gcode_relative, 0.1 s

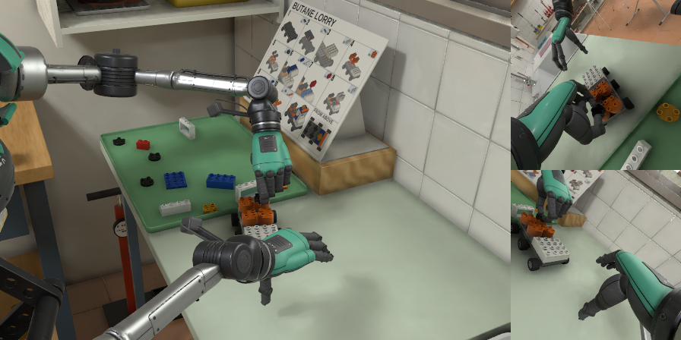R 567 -95 65, 26 29 -92, 77 52 38, 96, tips 15 -12 123, 21 106 124, 4 106 125, -13 107 122, -28 104 102. L 564 145 61, 4 -1 -100, 5 100 -1, 8, tips 18 -30 107, 18 -61 108, 7 -45 65, -10 -42 58, -21 -41 52. Base. Camera 391 -802 674, 14 86 -49, 99 -16 1

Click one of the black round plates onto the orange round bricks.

T2 G91 G1 X0.2 Y0.1 Z1.3 A0.0 B0.0 C0.0 S10.1
T2 M100 (thumb) 0.1 1.0 0.2
